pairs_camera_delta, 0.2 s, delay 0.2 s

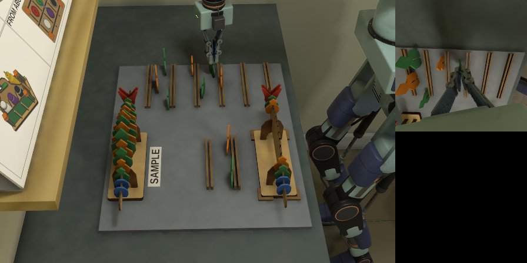R 45 -223 1626, 1 69 72, 95 -23 22, 3. Base. Camera 1097, -1 -69 -72

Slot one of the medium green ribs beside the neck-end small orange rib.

position x=+0 y=-2 z=-2 grip=-3
